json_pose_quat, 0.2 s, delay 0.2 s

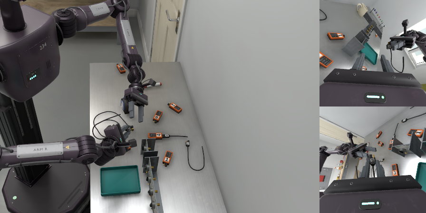R 520 35 201, -14 90 -41, 58 -26 -77, 17. L 500 148 163, 52 -80 -31, -45 -56 69, 48. Base. Camera 947 -663 1182, -28 65 -71, 87 48 10
{"right": {"position": [0.520, 0.035, 0.201], "rotation": [0.533, -0.785, -0.294, -0.113], "gripper": 0.017}, "left": {"position": [0.500, 0.148, 0.163], "rotation": [0.463, 0.805, -0.074, 0.363], "gripper": 0.048}, "base": [0.000, 0.000, 0.000]}

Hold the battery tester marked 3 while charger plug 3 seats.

{"right": {"position": [0.516, 0.020, 0.196], "rotation": [0.455, -0.795, -0.377, -0.139], "gripper": 0.000}, "left": {"position": [0.507, 0.147, 0.142], "rotation": [0.418, 0.812, -0.222, 0.342]}}
